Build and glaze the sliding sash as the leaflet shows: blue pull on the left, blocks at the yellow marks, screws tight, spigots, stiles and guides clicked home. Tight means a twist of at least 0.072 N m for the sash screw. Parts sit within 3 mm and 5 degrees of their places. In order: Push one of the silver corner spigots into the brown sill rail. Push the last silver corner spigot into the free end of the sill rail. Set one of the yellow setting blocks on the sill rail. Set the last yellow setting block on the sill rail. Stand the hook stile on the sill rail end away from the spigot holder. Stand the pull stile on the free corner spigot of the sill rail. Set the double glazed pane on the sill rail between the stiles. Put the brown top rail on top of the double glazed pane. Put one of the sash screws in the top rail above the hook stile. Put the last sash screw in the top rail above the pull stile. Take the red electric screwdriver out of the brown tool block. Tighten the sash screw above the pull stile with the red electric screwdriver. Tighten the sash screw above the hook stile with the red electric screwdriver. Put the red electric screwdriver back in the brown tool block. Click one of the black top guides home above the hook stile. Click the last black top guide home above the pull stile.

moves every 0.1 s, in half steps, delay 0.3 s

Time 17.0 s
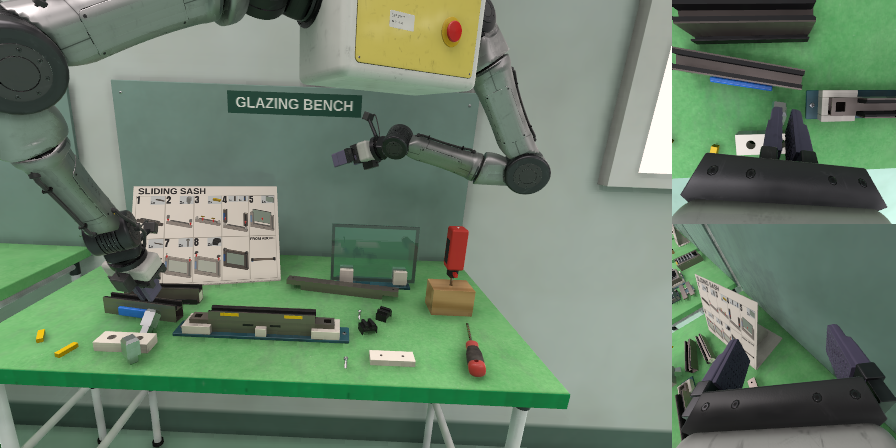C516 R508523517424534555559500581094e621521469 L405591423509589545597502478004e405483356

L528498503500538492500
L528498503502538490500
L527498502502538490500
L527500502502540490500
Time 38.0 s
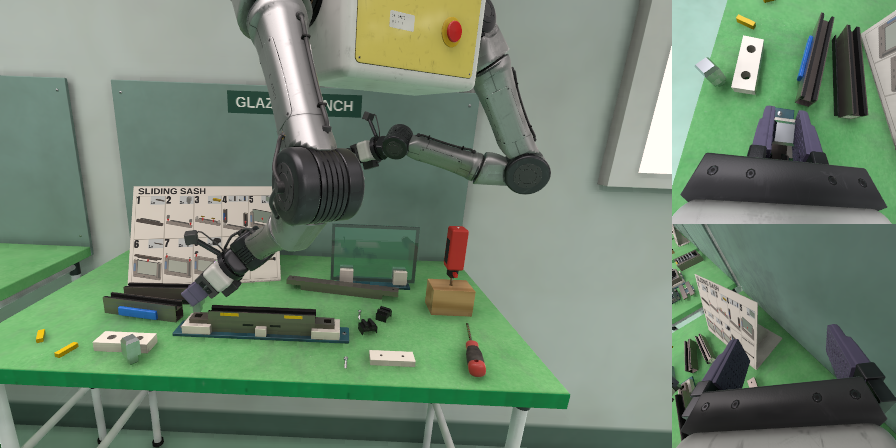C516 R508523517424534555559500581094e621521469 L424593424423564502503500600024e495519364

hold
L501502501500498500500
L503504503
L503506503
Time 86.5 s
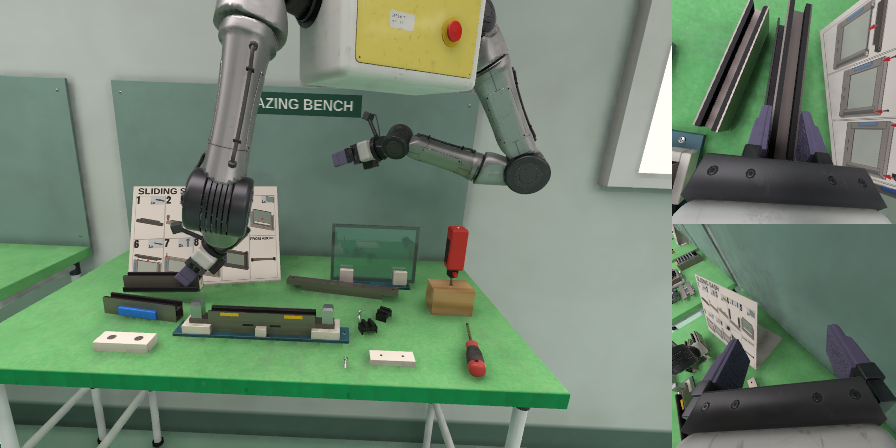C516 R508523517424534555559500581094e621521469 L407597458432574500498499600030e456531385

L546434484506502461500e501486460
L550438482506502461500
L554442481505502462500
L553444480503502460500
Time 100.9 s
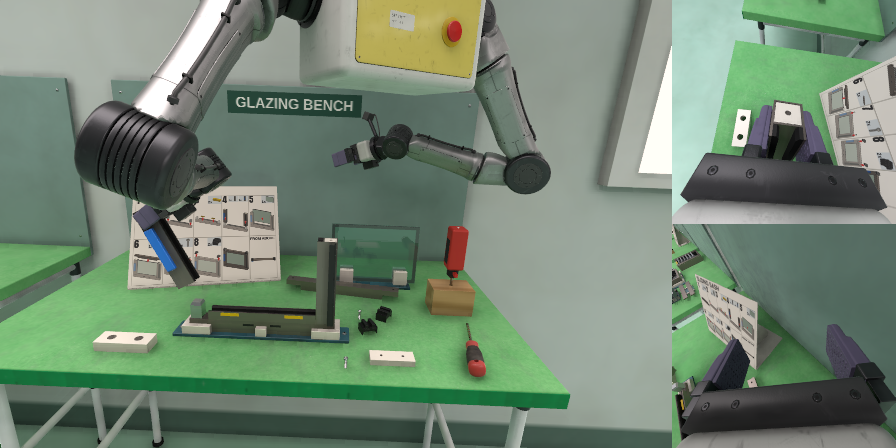C516 R508523517424534555559500581094e621521469 L401552432419559503506503600030e447510351

L567498477504498535500
L560500481505498531500
L541504488504498521500
L523508495501498513500
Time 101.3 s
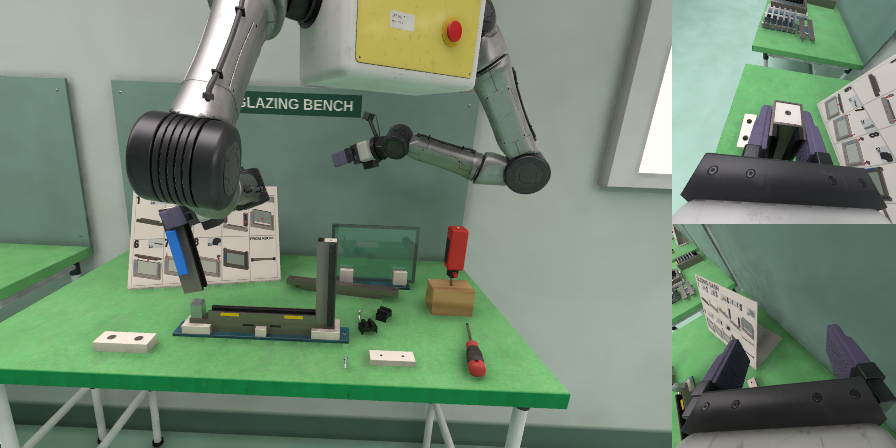C516 R508523517424534555559500581094e621521469 L416550427406535503504501600030e462511348

L509506497
L501504499
L499502499
hold
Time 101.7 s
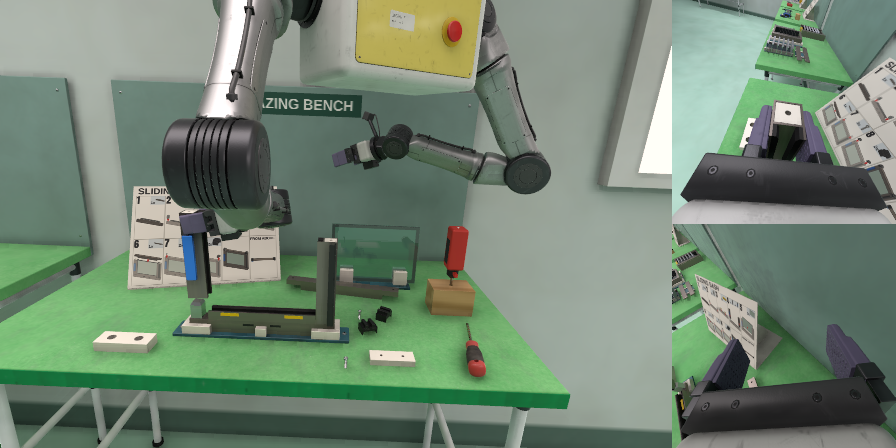C516 R508523517424534555559500581094e621521469 L426551425402518502502500600030e470512348

hold
L501502499500500503500
L503504500499500504500
L503510500
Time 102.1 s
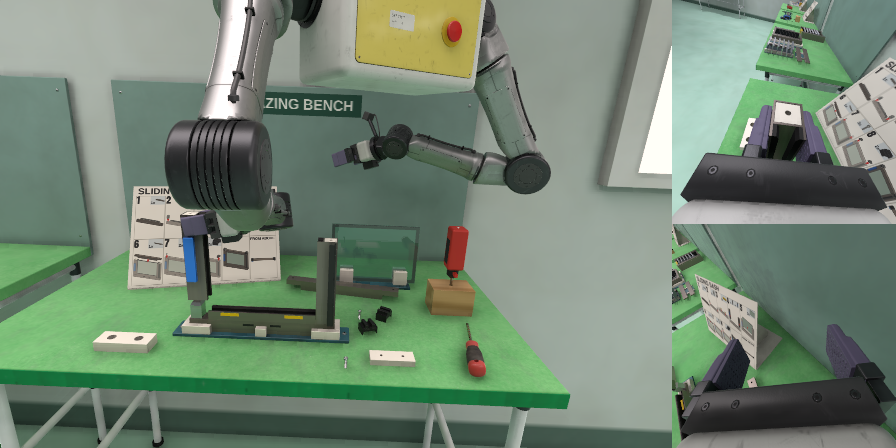C516 R508523517424534555559500581094e621521469 L426551424402518502502500600030e470512348

L500516500
L499526499
L500534500
L500540500
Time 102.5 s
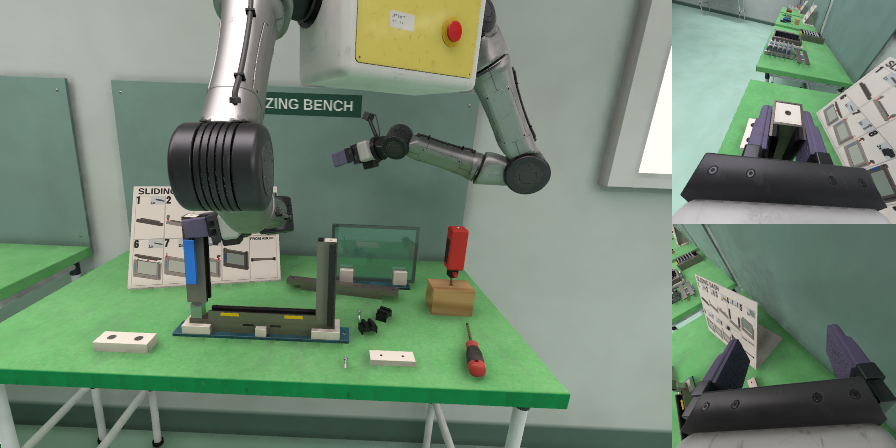C516 R508523517424534555559500581094e621521469 L426553424401516502502500600030e470512349

L500540500
L499532499
L500522500
L500512500
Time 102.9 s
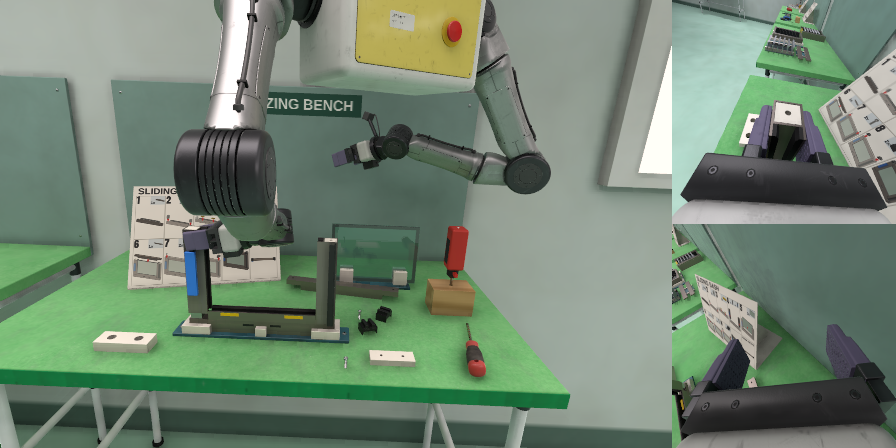C516 R508523517424534555559500581094e621521469 L426560424401516502502500600030e470514351

hold
hold
L500500500500500500500
L500492500
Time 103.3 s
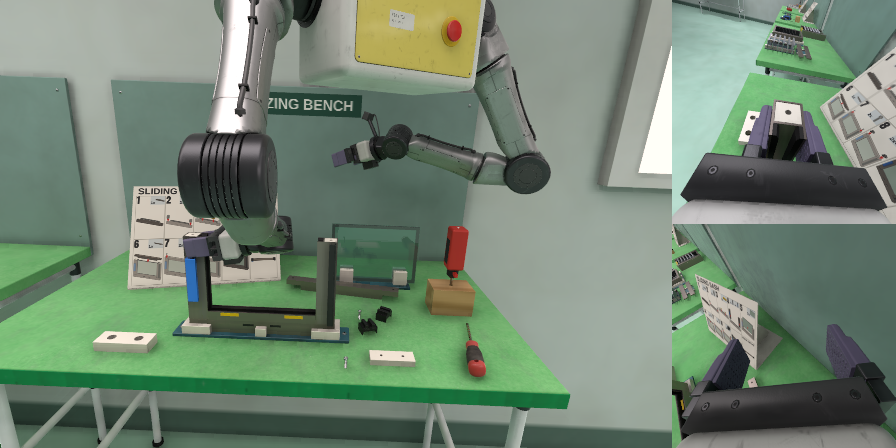C516 R508523517424534555559500581094e621521469 L426563424401516502502500600029e471515353

L500490500499500501500
hold
hold
L497496500
L497498500
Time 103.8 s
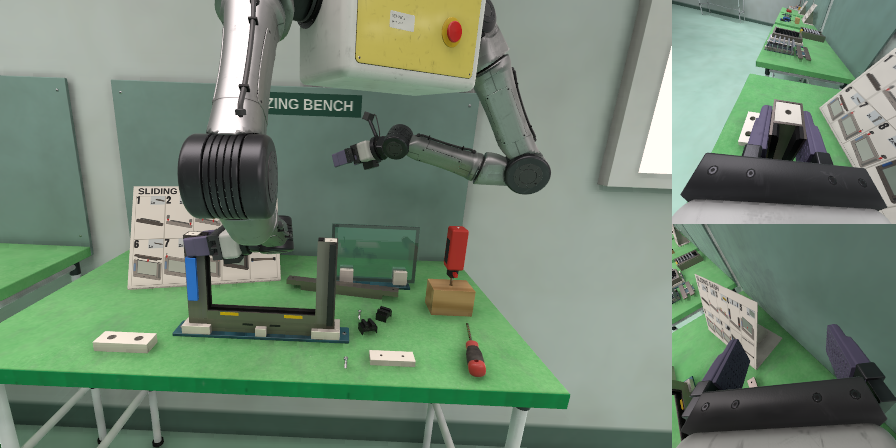C516 R508523517424534555559500581094e621521469 L426562424401515502502500600030e471515352

L497502500
L497506500500500497515
L497506500500500500507
L500502500
hold
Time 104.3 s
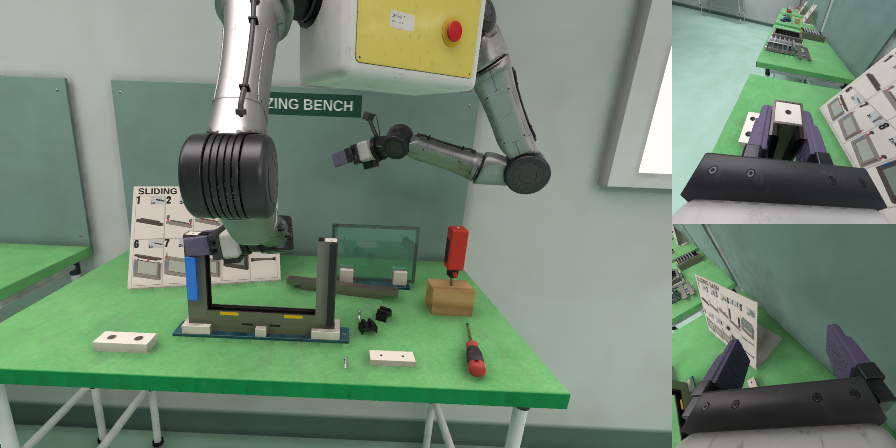C516 R508523517424534555559500581094e621521469 L426562424401515502502500600030e471515352

hold
hold
hold
L504492499e493498496
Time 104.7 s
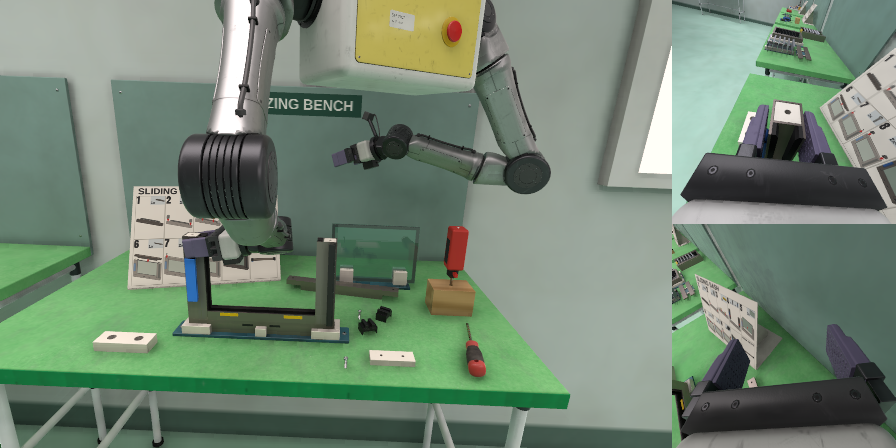C516 R508523517424534555559500581094e621521469 L426563424401515502502500600037e471515353

L510482499
L521466499
L530454499
L533444499
L530436499
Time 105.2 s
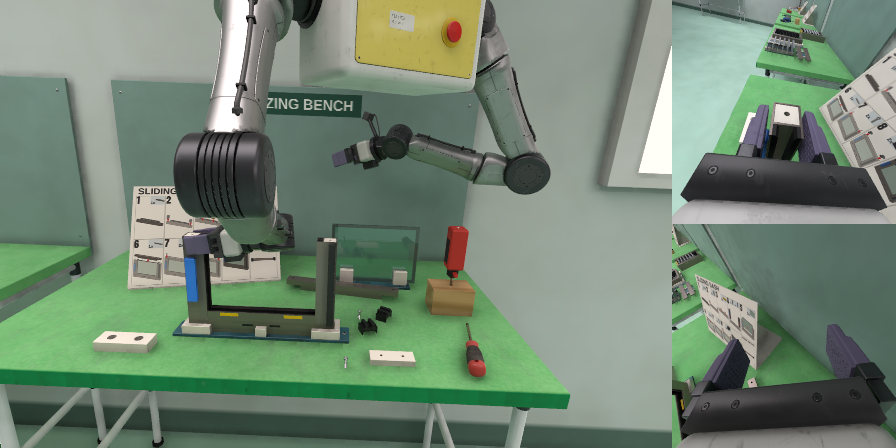C516 R508523517424534555559500581094e621521469 L427560424401515502502501600037e470515352

L523424500
L517420500500500500500
L508432500
L503454500
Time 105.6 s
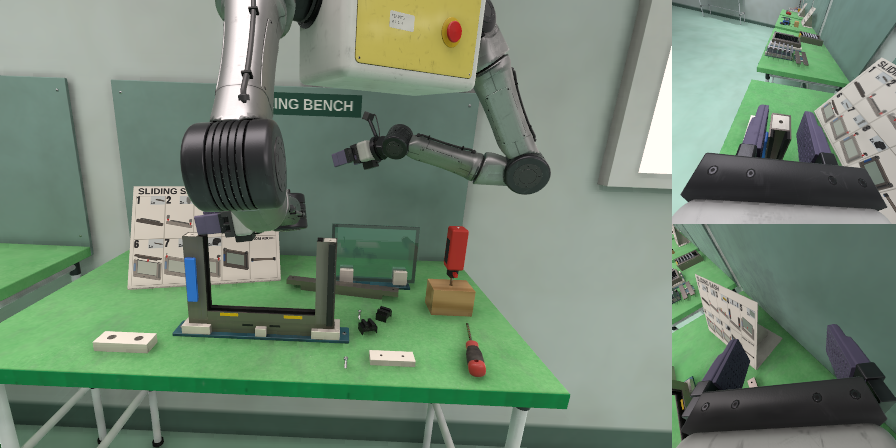C516 R508523517424534555559500581094e621521469 L434548424401515502502501600037e474512348

L500476500
hold
hold
hold
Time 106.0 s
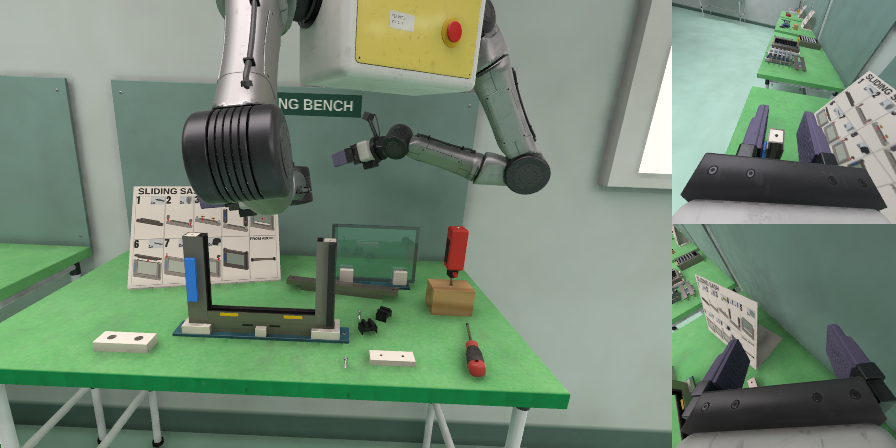C516 R508523517424534555559500581094e621521469 L435536424401516502502500600037e476508345

B499498500
B496494500
B492487500
B488479500
B484472500
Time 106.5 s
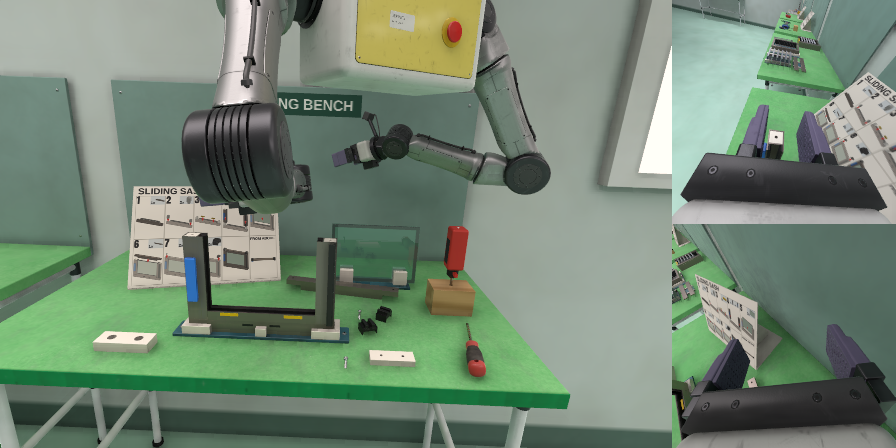C516 R509523517424534555559500581094e621521469 L435535424401515502502501600037e476508344

B480465500
B476459500
B473454500
B470449500
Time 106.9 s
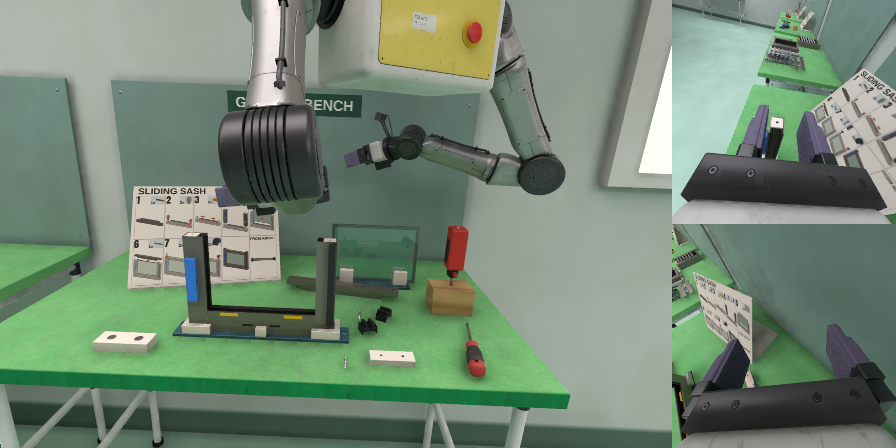C516 R519523517424534555559500581094e630521469 L446535424401515502502500600037e485508344

B468445500
B466441500
B464438500
B463436500
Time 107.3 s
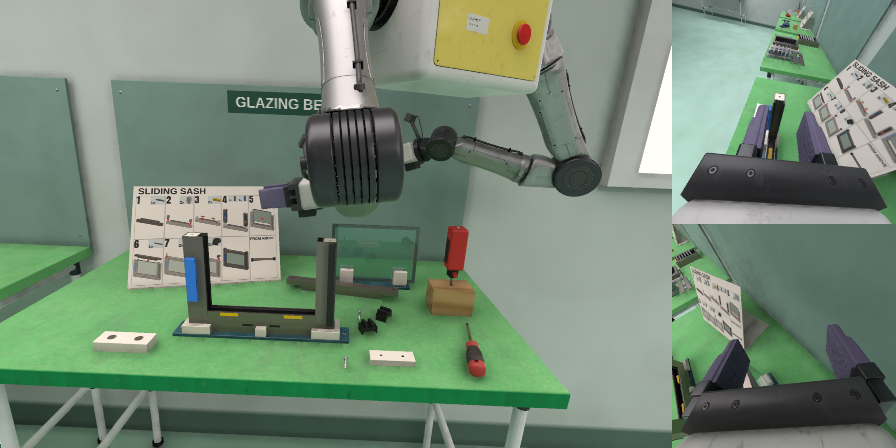C516 R542523517424534555559500581094e651521469 L468535424401515502502500600037e506508344

B462435500
B462435499
B462436499
B463437500
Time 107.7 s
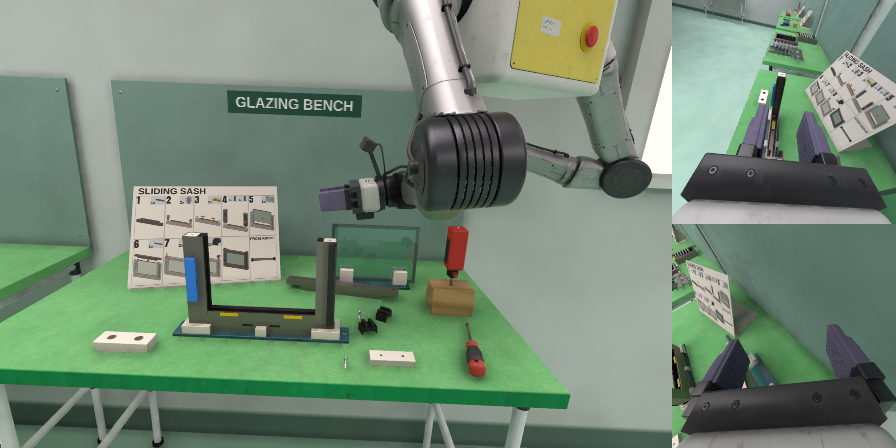C516 R572523516424534555559500581094e680521468 L498535423401515502502501600037e536508343

L500500500 B465439500
B467442500
B469446500
B471451500
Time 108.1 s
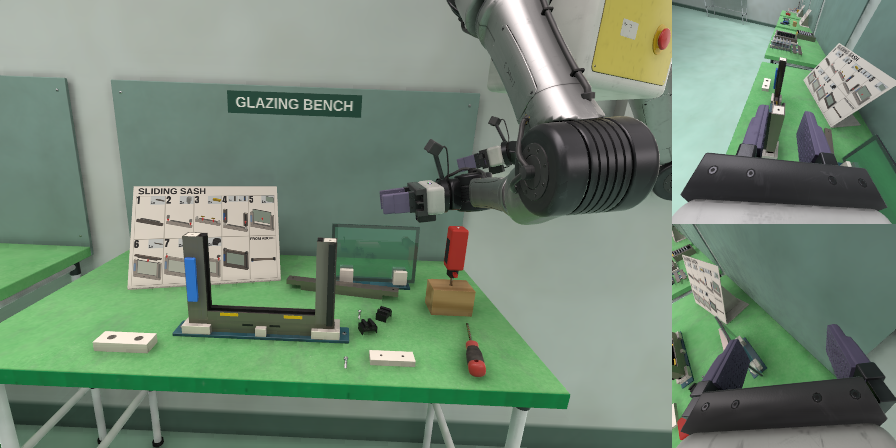C516 R602523515424534555559500581094e711521467 L529535422401516502502501600037e566508342

B474456500
B478462500
B482468500
B485475500
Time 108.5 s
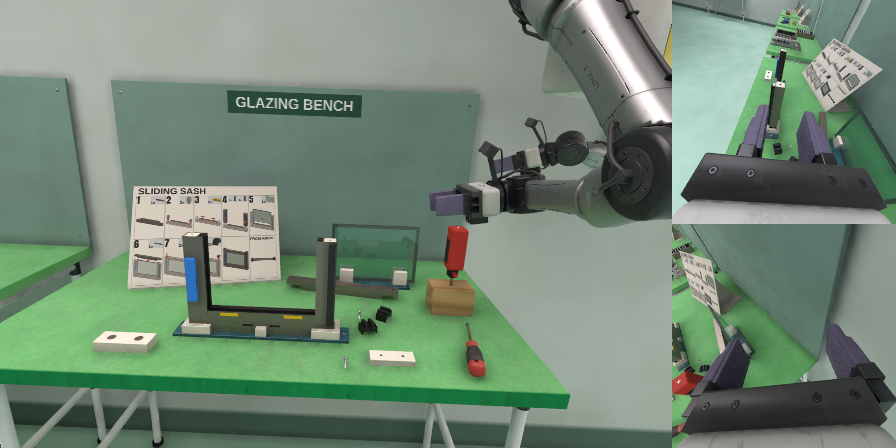C516 R628523515424534555559500581094e737521467 L554535422401515502502500600037e592508342

B489482500
B494489500
hold
hold
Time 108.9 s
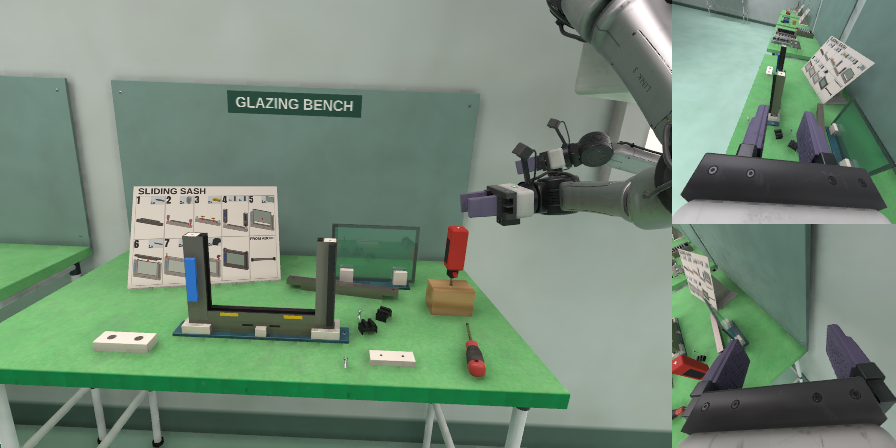C516 R642523515424534555559500581094e753521466 L569535422401515502502500600037e608508342

hold
hold
hold
hold
